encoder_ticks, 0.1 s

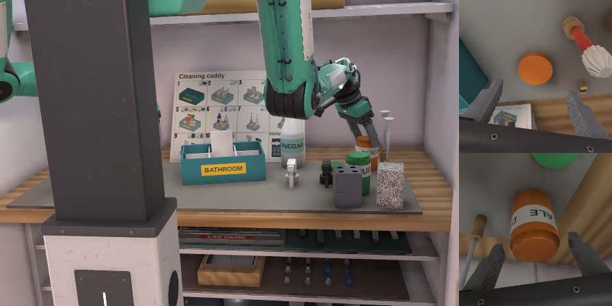R joints 20 2 17 72 -23 -74 50, 621 -451 896, 18 -39 -90, 90 44 -1, 80. L joints 27 25 -48 84 32 -75 21, 588 173 900, 20 -7 -98, 32 95 0, 80. Torso joints 908. Base. Camera -858 -316 1287, 95 16 -28, 15 -99 -5
2274,2066,2241,2864,1781,1201,2613,80,2353,2337,1502,3006,2411,1199,2283,80,908,0,0,2048

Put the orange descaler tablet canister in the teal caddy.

2275,2068,2242,2856,1782,1209,2614,80,2353,2337,1502,3006,2411,1199,2283,80,908,0,0,2048
